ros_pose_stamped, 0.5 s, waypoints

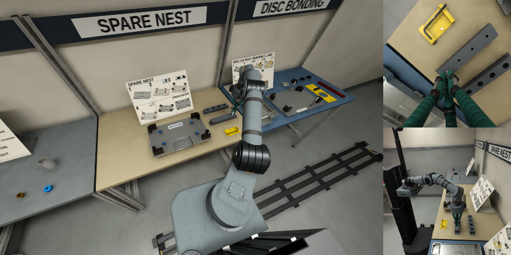R 616 -355 74, 0 1 -100, -8 100 0, 8. Base. Head -17 52. Camera 13 147 784, 59 -18 -78, -29 -96 0
pose: {position: {x: 0.6160, y: -0.3552, z: 0.0739}, orientation: {x: -0.038, y: 0.999, z: 0.002, w: 0.001}}
gripper: {position: 0.0083}
base: {forward: 0.0000, left: 0.0000, turn_left: 0.000}
head: {pan: -0.291, tilt: 0.901}

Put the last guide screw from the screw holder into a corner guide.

pose: {position: {x: 0.6007, y: -0.3029, z: 0.1687}, orientation: {x: -0.177, y: 0.984, z: 0.001, w: 0.001}}
gripper: {position: 0.0000}
